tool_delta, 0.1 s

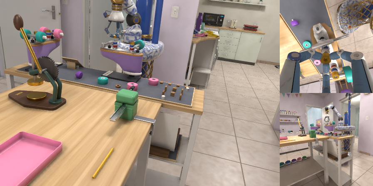R -119 219 1315, 1 100 0, 92 -1 38, 22, tips 0 -20 132, 16 8 132, -16 8 132. Base. Camera 1246, 4 39 92, 100 -10 0

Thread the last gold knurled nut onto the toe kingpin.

R500500505500500500485t500509495i490491492m509492493 B500500500
